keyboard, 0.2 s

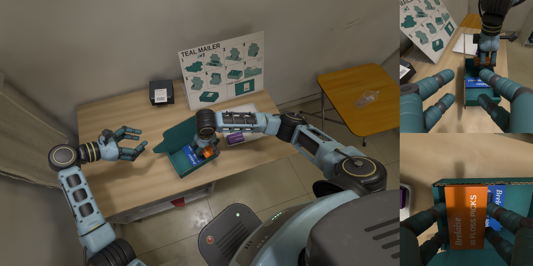R 14 801 318, 0 100 0, -85 0 -52, 43, tips 18 -29 130, 19 30 130, -19 30 130, -19 -29 131. L -214 625 269, 74 50 45, 51 0 -86, 30, tips 19 23 131, 19 -23 131, -19 -24 132, -19 23 131. Base. Camera 1701, -1 90 43, 100 1 0

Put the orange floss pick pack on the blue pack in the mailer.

R> a23 s15 x15
